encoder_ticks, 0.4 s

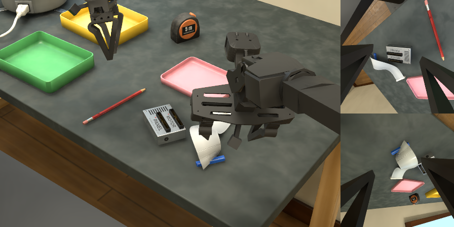R joints 51 2 108 0 43 13, 340 -124 125, 29 35 -89, -63 77 10, 66. L joints 35 15 81 23 83 -20, 375 156 168, -20 -34 -92, 74 56 -37, 66. Camera -224 -427 662, 63 47 -62, 59 -81 -1
2630,2072,3272,2045,2543,2197,66,2442,2216,2968,2312,2997,1826,66

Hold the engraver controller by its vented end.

2634,2124,3387,2038,2253,2053,66,2358,2286,2962,2453,2988,1407,66
